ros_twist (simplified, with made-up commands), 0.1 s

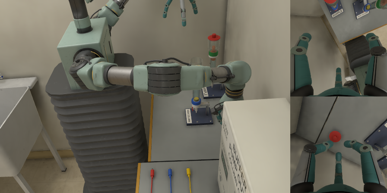R 569 -323 115, -1 0 -100, 2 100 0, 34, tips 0 -25 147, 21 12 146, -22 13 147. L 447 95 409, 0 0 -100, 0 -100 0, 142, tips 0 82 147, 71 -41 147, -71 -41 147. Base. Camera 306 -1057 844, -5 80 -60, 99 -3 -12

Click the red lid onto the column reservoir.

right_twist: {linear: {x: 0.019, y: -0.023, z: -0.104}, angular: {x: 0.00, y: 0.00, z: 0.00}}
right_gripper: {position: 0.034}
right_thumb: {thumb_x: 0.000, thumb_y: 0.000, thumb_z: 0.000}
right_index: {index_x: 0.000, index_y: 0.000, index_z: 0.000}
right_middle: {middle_x: 0.000, middle_y: 0.000, middle_z: 0.000}
left_twist: {linear: {x: 0.000, y: 0.000, z: 0.000}, angular: {x: 0.00, y: 0.00, z: 0.00}}
left_gripper: {position: 0.142}
left_thumb: {thumb_x: 0.000, thumb_y: 0.000, thumb_z: 0.000}
left_index: {index_x: 0.000, index_y: 0.000, index_z: 0.000}
left_middle: {middle_x: 0.000, middle_y: 0.000, middle_z: 0.000}
cmd_vel: {linear: {x: 0.000, y: 0.000}, angular: {z: 0.00}}
